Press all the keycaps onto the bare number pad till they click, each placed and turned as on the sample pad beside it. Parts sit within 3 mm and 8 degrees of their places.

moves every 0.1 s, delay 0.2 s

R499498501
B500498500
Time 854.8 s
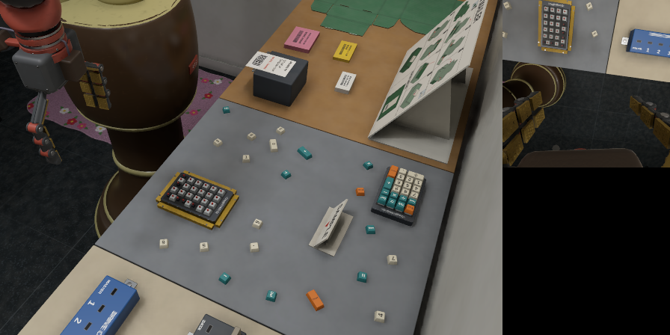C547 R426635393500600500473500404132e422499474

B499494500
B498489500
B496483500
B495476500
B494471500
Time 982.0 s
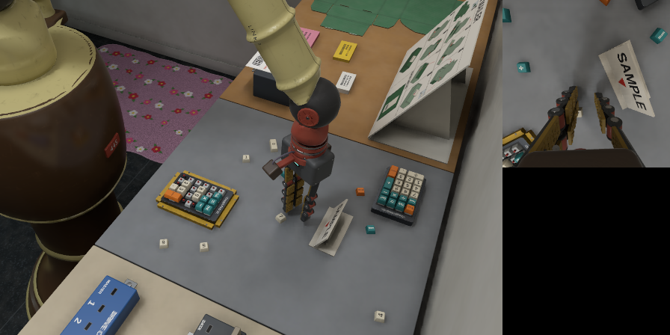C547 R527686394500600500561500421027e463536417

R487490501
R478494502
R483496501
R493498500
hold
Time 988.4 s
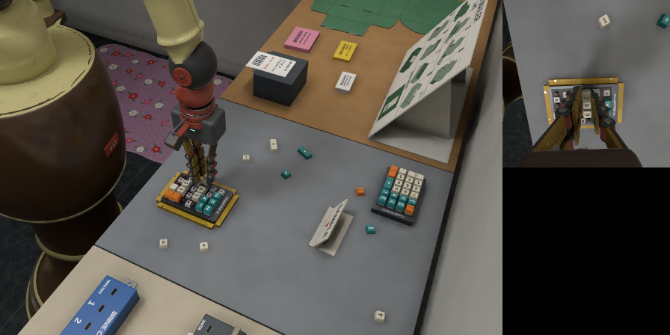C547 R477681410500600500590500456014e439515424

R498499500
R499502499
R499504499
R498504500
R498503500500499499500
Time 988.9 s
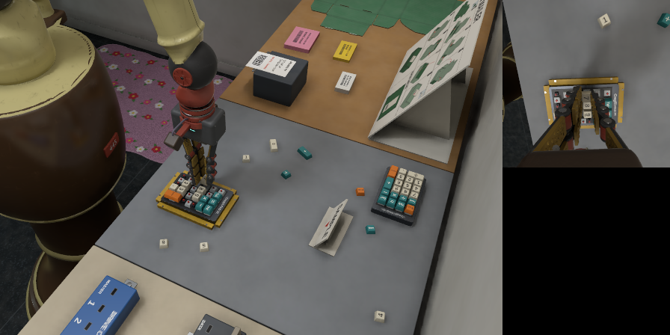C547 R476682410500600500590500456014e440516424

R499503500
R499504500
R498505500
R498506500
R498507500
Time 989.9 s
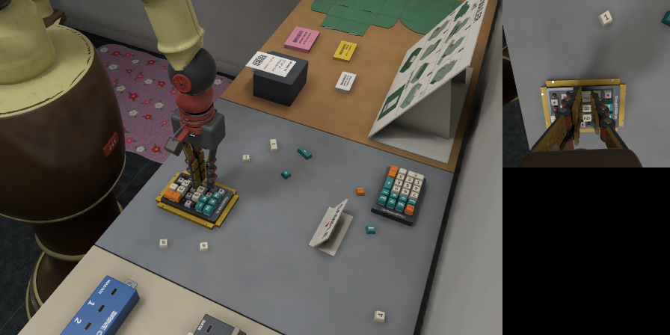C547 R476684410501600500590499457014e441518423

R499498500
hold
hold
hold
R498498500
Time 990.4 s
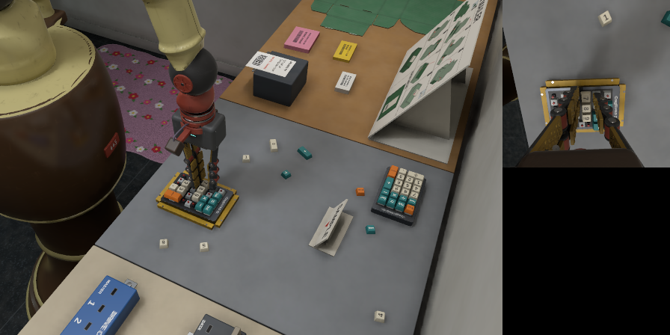C547 R477684410500600500590500457026e441517423

hold
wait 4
R500499500
hold
hold
R499499499
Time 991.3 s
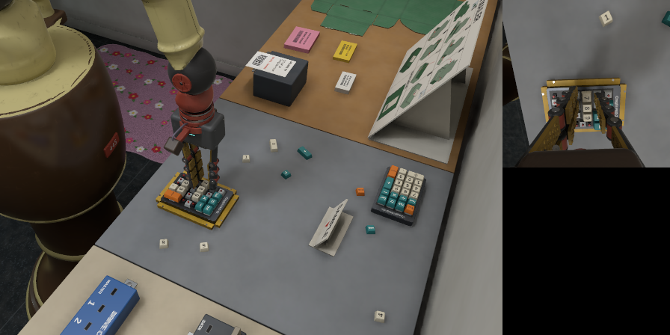C547 R476684410500600500590499457027e441517424

hold
R499498500
R501491500
R505484500500502500500
R521481500500508500500
R538482500500514500500
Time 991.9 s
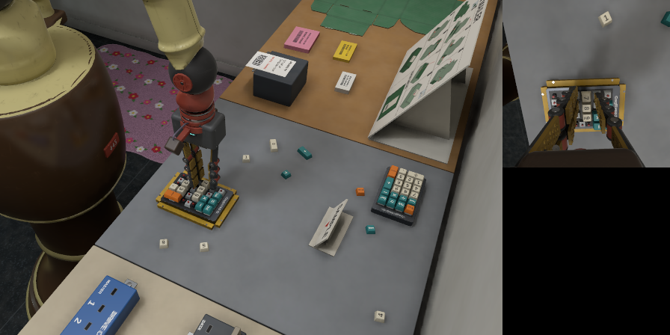C547 R477682410500600500590499457027e439515424

R553485500501519500500
R560489500501522500500
R561493500500523500500
R560495500500523500500
R560497500500523499500
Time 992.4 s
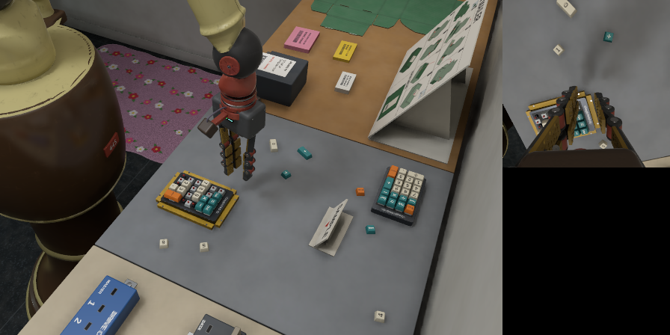C547 R502674410500600500572500430027e449519427

R561499500500523499500
R561501500500523499500
R561503500500523499500
R560508500500523498500
R556513499500522498500
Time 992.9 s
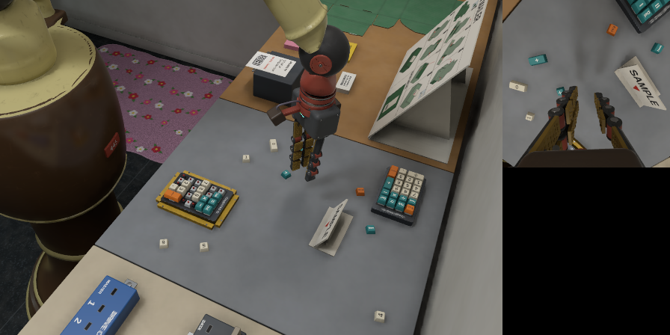C547 R536674410499600500535500406027e465534427

R544517500500520499500
R531519500499516499500
R515516499499509498500
R503511499500503498500
hold
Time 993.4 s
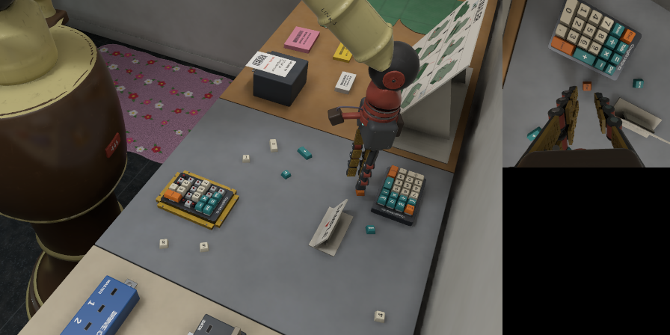C547 R561683410498600500500500400027e478553427

R497500499
R499499499500500499500
hold
R499499499
R498501499
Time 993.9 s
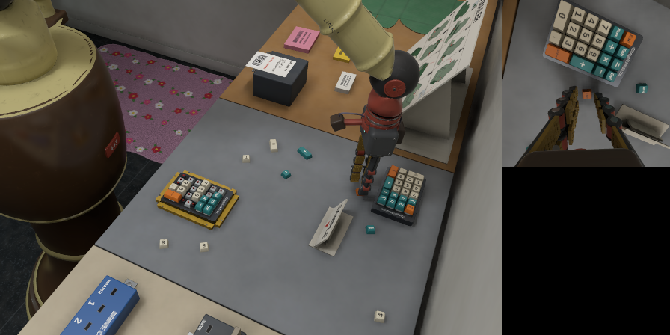C547 R561686410500600500498500400027e478554427

R498504499
R498505499
R499504499
R499503499
hold
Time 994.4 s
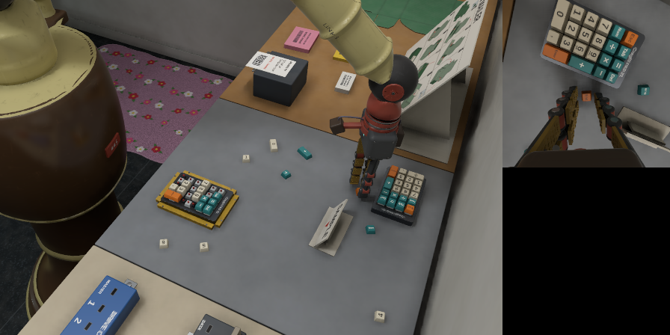C547 R561688410500600500498500400027e479555427

R498499499
R498498499500500500483
hold
R499498500
hold
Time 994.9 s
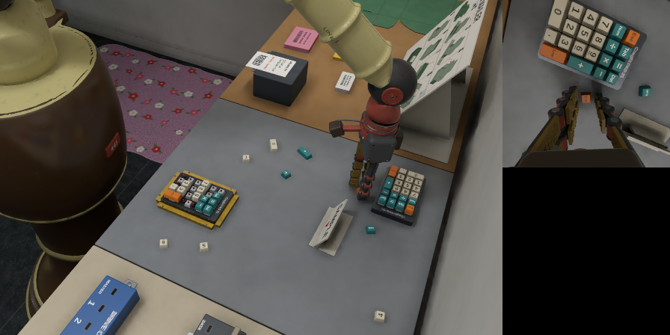C547 R561689410500600500498500400027e479556426

hold
hold
hold
hold
hold
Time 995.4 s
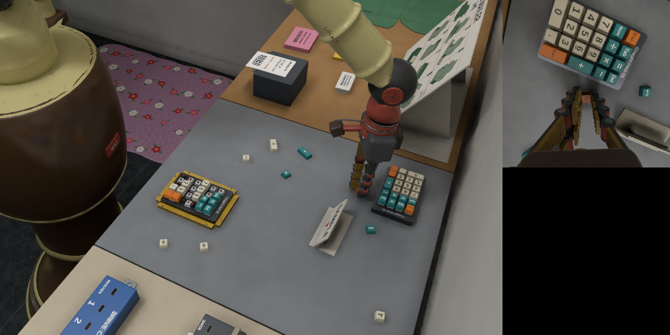C547 R561689410500600500498500400015e479556427

R498490499
R496480499500498500500
R484468499500491500500
R468462498500483500500
R451466496501477500500
R437479496501474501500
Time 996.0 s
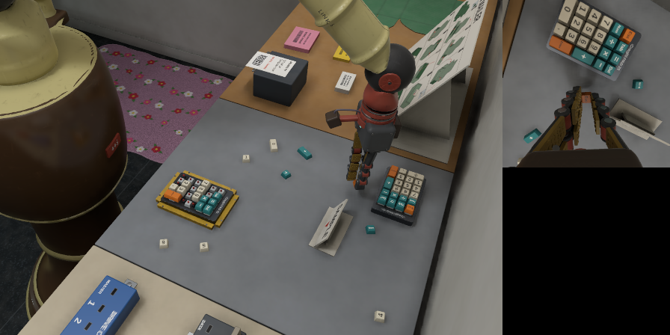C547 R555678410501600499512499401015e472543427

R431491496500473501500
R431497496500473501500
R430500496500473502500
R430501495500473502500
R430503495500472501500
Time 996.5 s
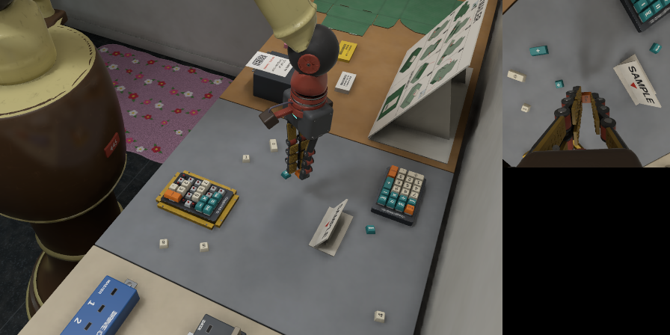C547 R519673408501600500558499419015e454523426

R432506496500473501500
R443510497500476501500
R457513498500481501500
R476514499500489501500
R491511499500496501500
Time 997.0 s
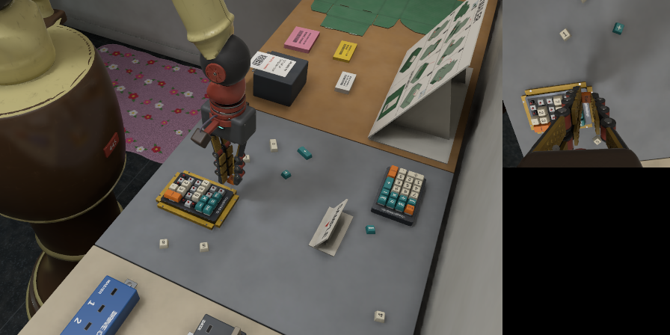C547 R487677406501600500588499453015e441516423

R498506500
R499501500
R499498500
hold
hold
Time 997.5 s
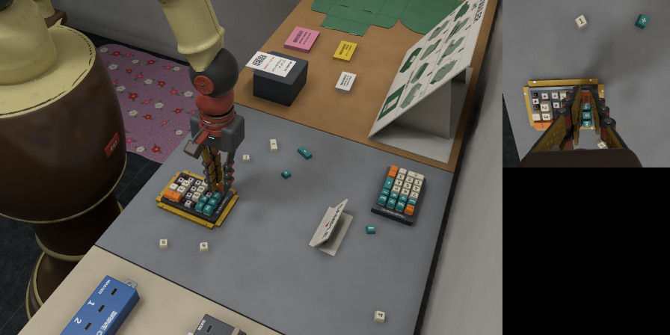C547 R485681406500600500590500457015e442518422

R499501500
R498504500
R498504500
R498503500
R499504500
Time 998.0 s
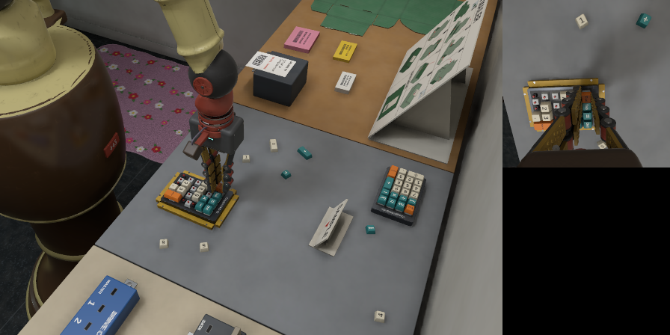C547 R485683406500600500590500456015e443519422

R499504500
R498504500
R498505500
R498506500
R498506500
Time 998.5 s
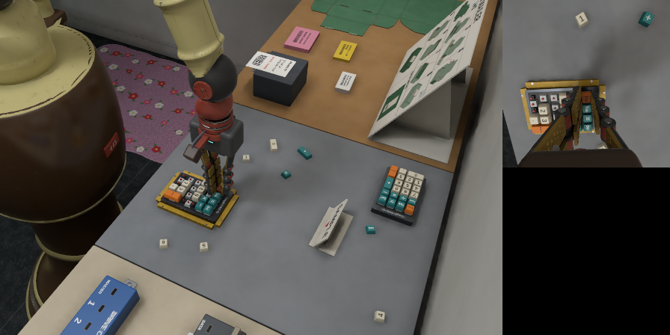C547 R485684406500600500590500456015e444520421

R498506500500499500500
R498505500500499500512
R498501500
R499498500
R499497500
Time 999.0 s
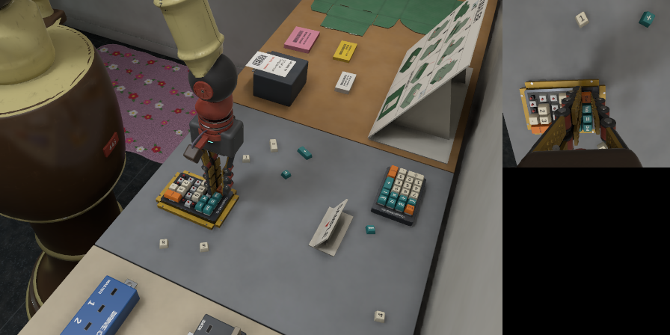C547 R485684406500600500590500457015e444520422

R498496500
hold
hold
hold
hold
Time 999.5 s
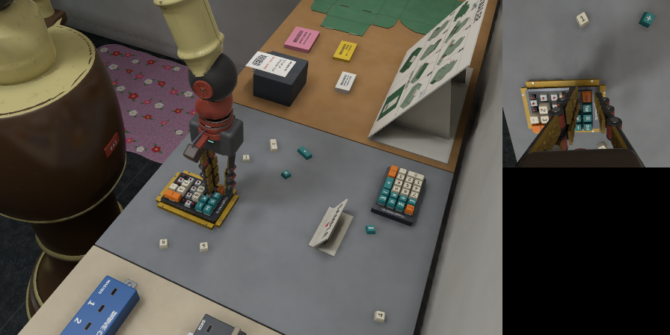C547 R485684406500600500590500457027e444520422

R501492500
R504486502500497500500
R517483508500486500500
R531485515500474500500
R544489520500465500500
R548496523501461500500
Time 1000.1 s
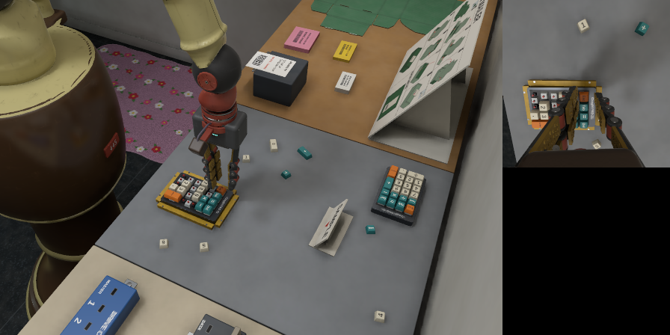C547 R490678408500600500596500471027e444517426

R550502523501459500500
R547507521501459499500
R537512517501464499500
R524516511501471499500
R511515505501482499500
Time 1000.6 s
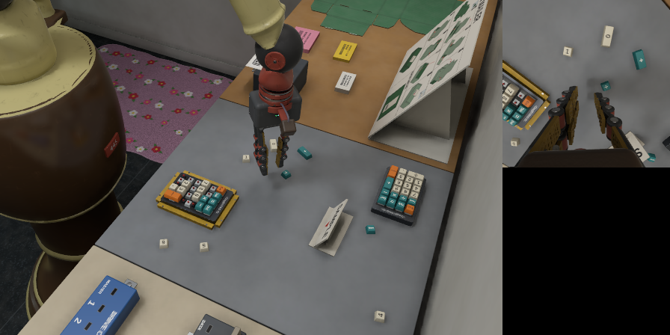C547 R517680420499600500590501543027e458526432

R502510501
R498504499
hold
hold
hold
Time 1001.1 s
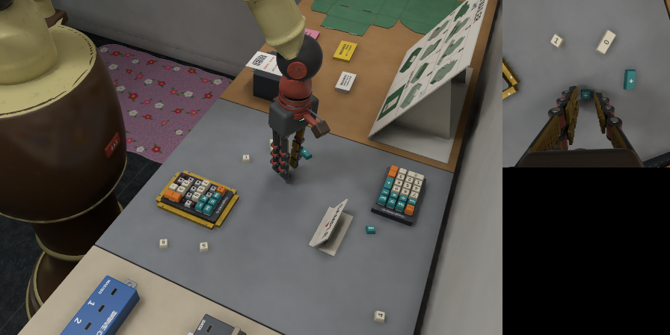C547 R521686423499600500579500562027e461531433

R499502499
R499505499
R499505499
R499504500
R499502500
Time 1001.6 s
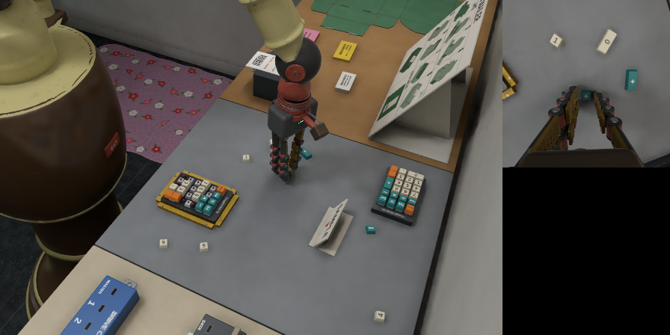C547 R521688423499600500579500561027e462533432

R499501499
R499499499
hold
R499498500500500499483
hold
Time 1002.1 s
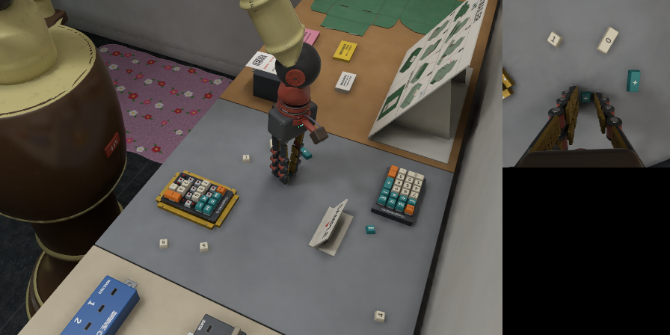C547 R521689423500600500579500561027e463533432

R499498499500500500500
R499498499
hold
hold
hold
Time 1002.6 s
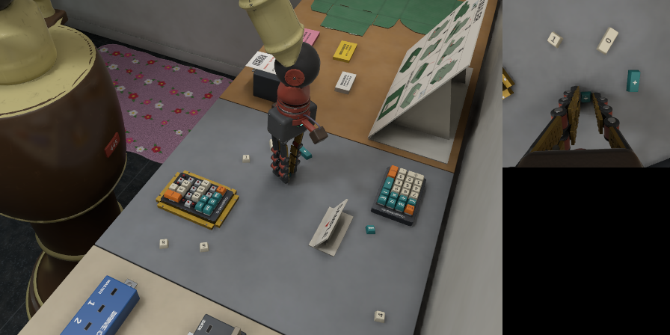C547 R521689423500600500579500561015e463533432

hold
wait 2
R499495499500501500500
R499491499500503500500
R496484498500514500500
R491479497500526500500
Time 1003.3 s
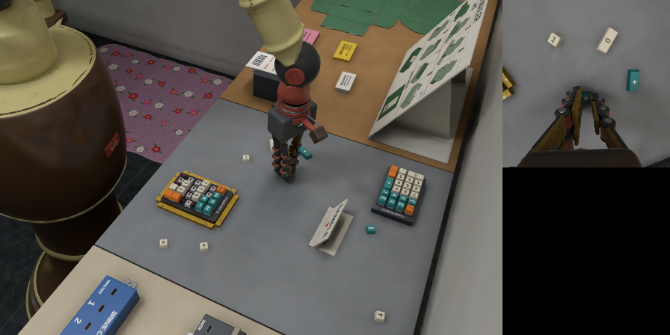C547 R521688422500600500580500560014e462532432

R485479494500535500500
R480481491500539500500
R476485489500541501500
R475488488500541501500
R474491489500541501500
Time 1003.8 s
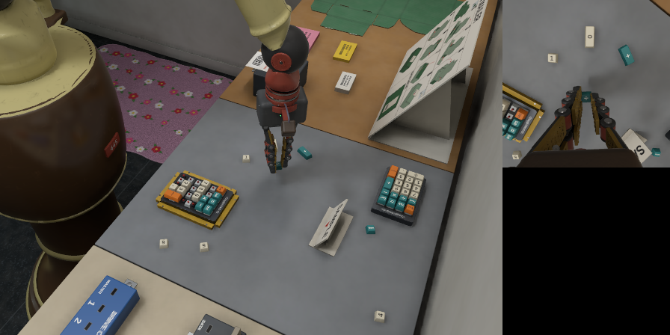C547 R513678419501600500600499499014e454523431

R473493489500541500500
R473496488499542500500
R473497488500542501500
R473498487500541501500
R472500488500541501500
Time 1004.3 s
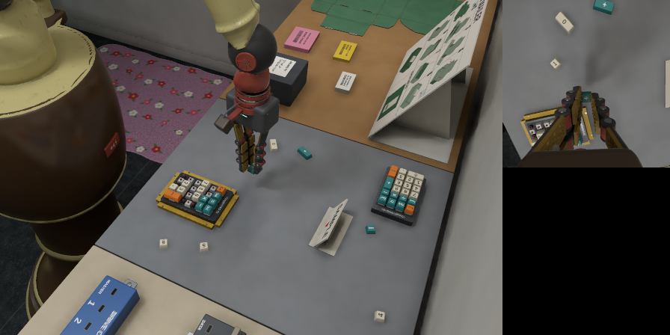C547 R499675413501600500570500428014e446517428

R473500488500541500500
R473500488499541500500
R473502488499541501500
R474504489500541501500
R480506491500537500500
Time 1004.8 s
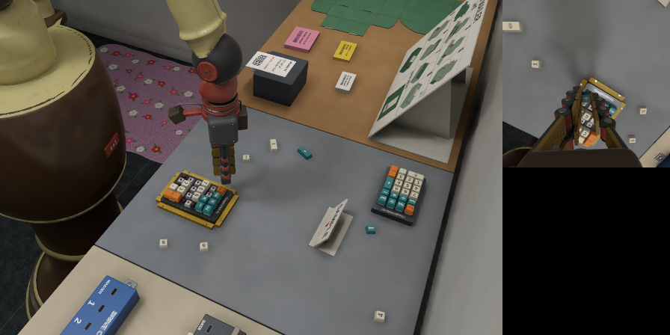C547 R484677406500600500499500400014e439515424

R486507494500530500500
R493507498500517501500
R498505500500506500500
hold
hold
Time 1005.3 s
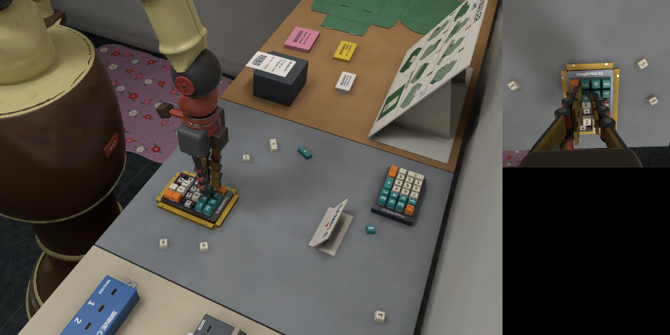C547 R478680404500600500456500410014e439516421

hold
hold
R499501500500499500500
R499504500
R499504500
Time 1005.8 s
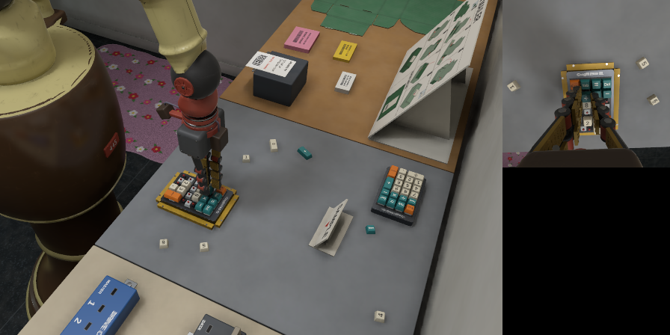C547 R478681404500600500456500410014e439516421

R499503500
hold
R499500500500499500510
R499499500500499500506
hold
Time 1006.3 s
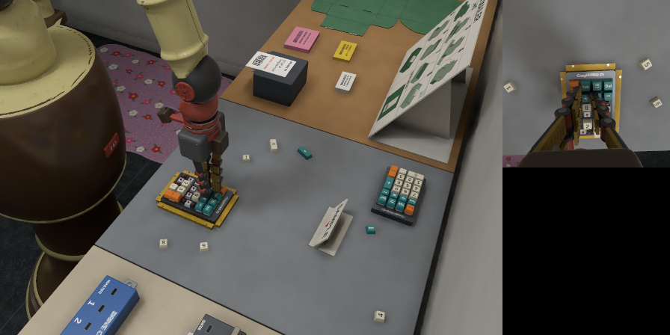C547 R478683404500600500457500410014e440518420

hold
hold
R499498500
R499496500500501500485
R499496500
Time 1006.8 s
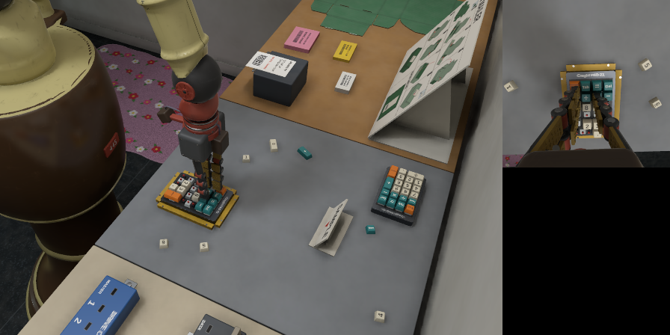C547 R478683404500600500457500410020e440518420

hold
hold
R499499500
R499502500
R498505500
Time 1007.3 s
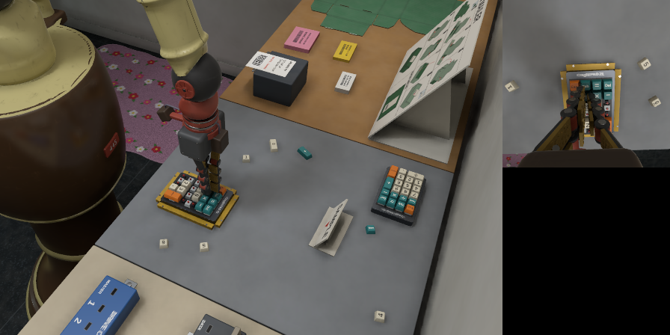C547 R478682404500600500457500410003e440517420

R498507500
R498507500
R498508500
R498506500500500500507
R498501500
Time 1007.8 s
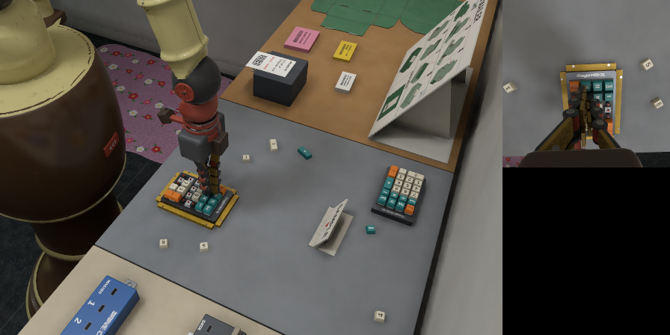C547 R478684404500600500457500410000e441519420

R499495500
R499494500
R498496500
hold
hold
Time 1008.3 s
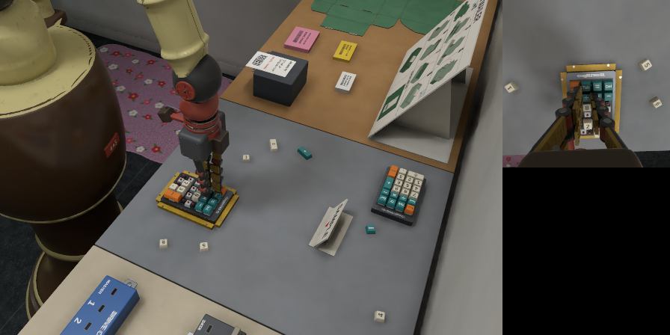C547 R479683404500600500457500410013e440518420

hold
hold
R502491499500499500514
R507483498500496500500
R523480494500486500500
R541481491500475500500
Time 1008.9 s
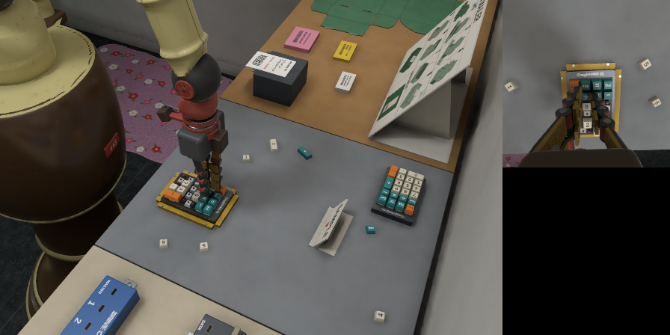C547 R479680404500600500458500409013e439516421

R556485488500466500500
R563490486500461500500
R565494485500459500500
R564496485500459499500
R563498486500459499500
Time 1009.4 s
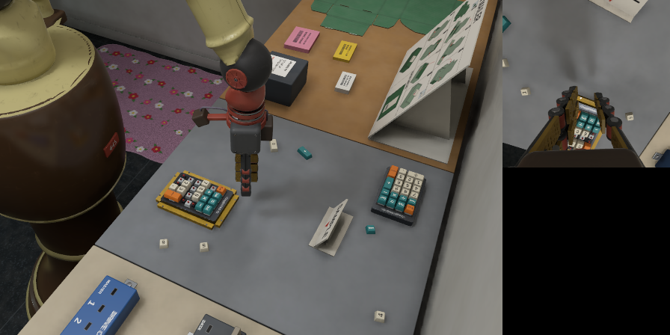C547 R506673398499600500513500401027e449521420

R564498486500459499500
R565499485500459499500
R564500485500460498500
R563502486500460498500
R558506487500460498500
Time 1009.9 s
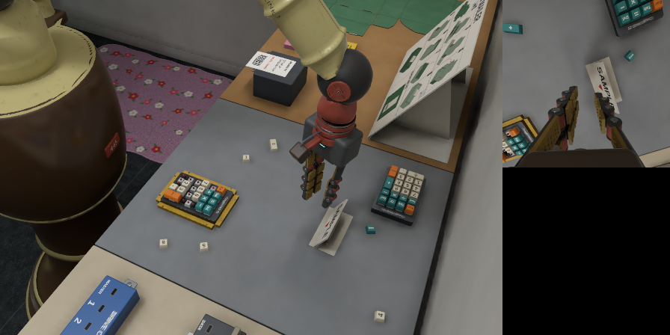C547 R542673389499600500579501439027e467539416

R537520491500464498500
R514531496500470498500
R501526499500482498500
R498514500
R498505500
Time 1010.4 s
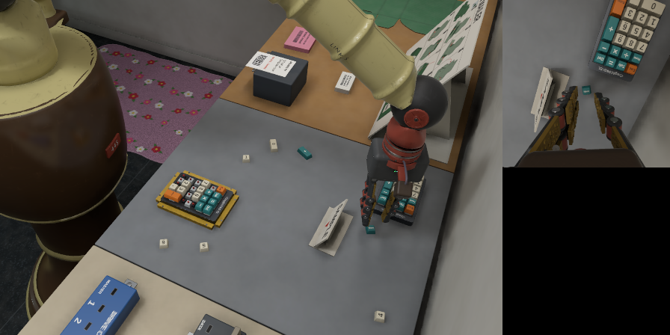C547 R563683385499600500600501500027e477560413

hold
hold
hold
R498502499
R498504499
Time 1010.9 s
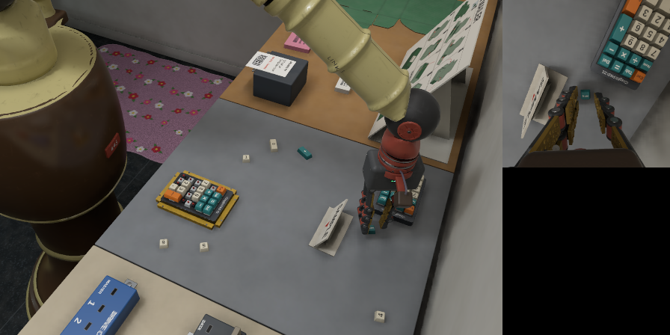C547 R563686385500600500600500501027e478560413

R498505500
R499504500
R498503500
R498501500
hold
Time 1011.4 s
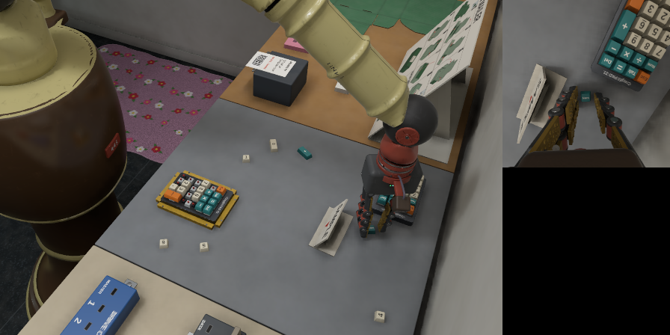C547 R563689385500600500600500501027e478562413

hold
R499498500500500500483
hold
hold
hold
hold
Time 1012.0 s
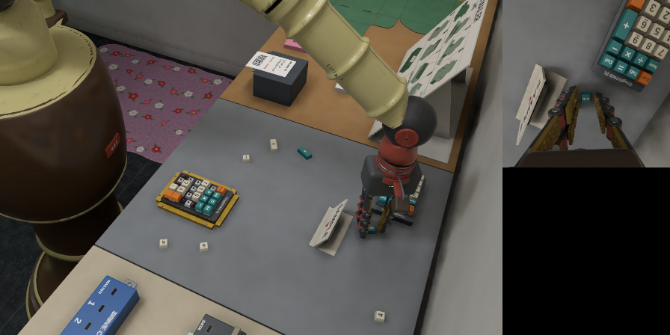C547 R563689385500600500600500501027e478563413

hold
hold
hold
hold
hold
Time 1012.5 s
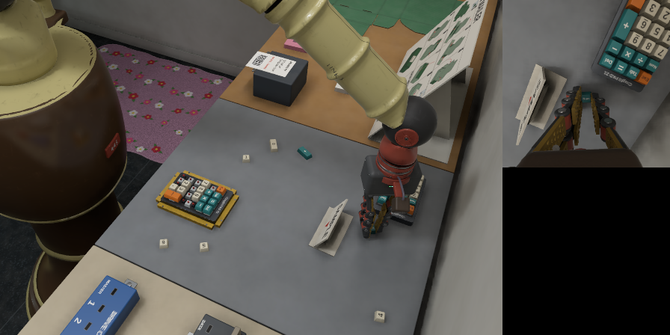C547 R563689385500600500600500501014e478563413

R499491500500501500500
R499481500500503500500
R497465500500512500500
R492456502500522500500
R477459506500530500500
R459472511500534501500
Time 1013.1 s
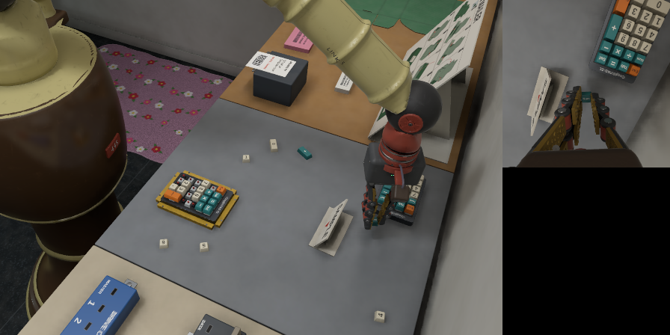C547 R562676385501600500599499483014e475552414

R447486514500535501500
R442494516501535501500
R439499517501535501500
R439499516500536501500
R438498516500536501500
